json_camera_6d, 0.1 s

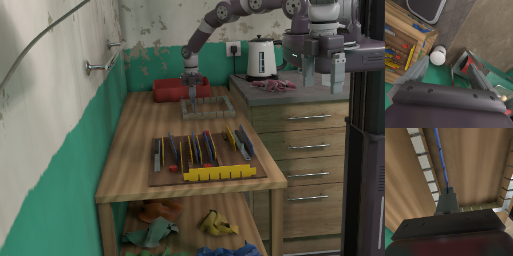R 1 -133 2100, 6 95 29, 100 -7 5, 2. L 320 -107 1115, 6 95 30, 41 25 -88, 94. Base. Camera 571, -6 -95 -30
{"right": {"position": [0.001, -0.133, 2.100], "rotation": [-0.065, -0.289, 0.955, 0.996, -0.073, 0.046], "gripper": 0.002}, "left": {"position": [0.320, -0.107, 1.115], "rotation": [0.911, -0.180, 0.371, 0.408, 0.253, -0.877], "gripper": 0.094}, "base": [0.000, 0.000, 0.000]}

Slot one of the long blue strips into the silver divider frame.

{"right": {"position": [0.002, -0.119, 2.105], "rotation": [-0.065, -0.292, 0.954, 0.996, -0.070, 0.046], "gripper": 0.000}, "left": {"position": [0.321, -0.107, 1.115], "rotation": [0.911, -0.180, 0.371, 0.408, 0.254, -0.877], "gripper": 0.094}, "base": [0.000, 0.000, 0.000]}
